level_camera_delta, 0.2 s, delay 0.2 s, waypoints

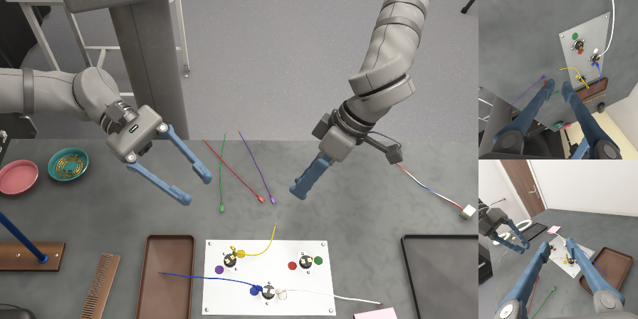R -75 618 371, 75 27 -60, -65 12 -75, 36. L 124 688 413, -39 90 -19, -42 -36 -83, 16. Camera 805, 0 82 57, 100 0 0

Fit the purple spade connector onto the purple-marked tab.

R500500500500500500500 L485519508497532472500
